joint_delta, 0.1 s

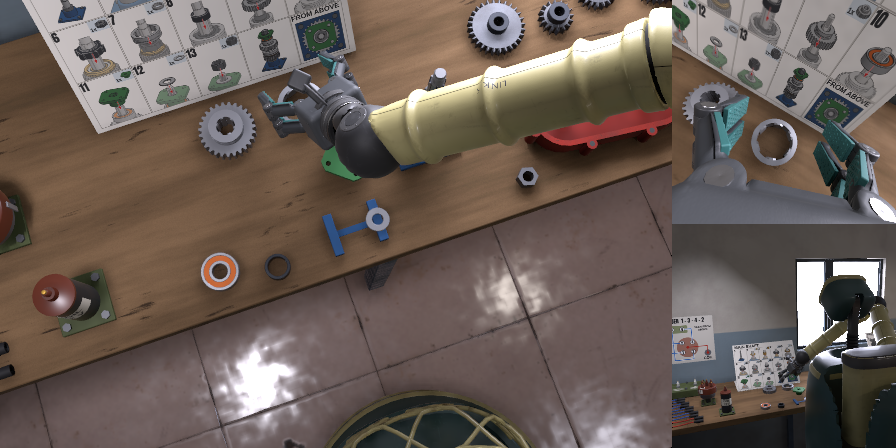R joints 127 23 45 118 -129 -43 -79, 772 9 832, 68 20 -71, 29 -96 1, 93. Torso joints 454. Base. Camera 377 84 1822, 19 -6 -98, -32 -95 0

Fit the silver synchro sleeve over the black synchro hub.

R475495497490469501514500 B500500500
